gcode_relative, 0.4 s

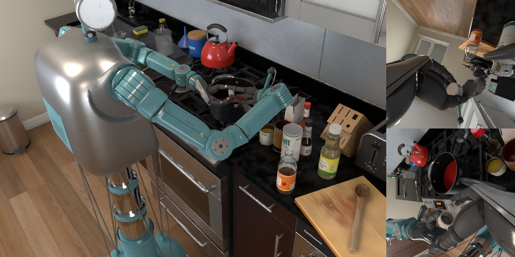R 441 -205 1229, -45 89 -2, 58 28 -76, 96, tips 15 -12 123, 22 106 124, 4 106 125. L 430 -193 1224, 63 -75 21, 60 64 47, 25, tips 16 -24 124, 21 -64 125, 4 -64 126. Camera -377 -1111 1993, 45 66 -60, 79 -60 -7

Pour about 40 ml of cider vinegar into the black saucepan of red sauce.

T1 G91 G1 X2.5 Y-8.8 Z-1.1 A0.0 B-0.2 C-0.5 S96.0
T2 G91 G1 X-0.6 Y1.0 Z0.0 A0.0 B0.0 C0.0 S9.8
